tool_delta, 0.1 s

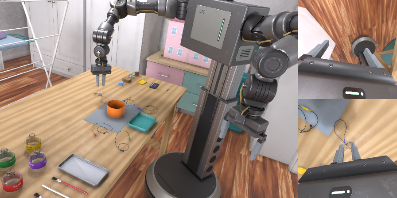R -215 596 1260, 0 100 0, -89 0 -46, 22. L 352 443 595, 0 100 0, -56 0 83, 110. Base. Camera 693, 6 46 88, 99 -13 0

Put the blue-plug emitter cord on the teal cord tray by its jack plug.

R474485499500500505500 L500500500 B500500500
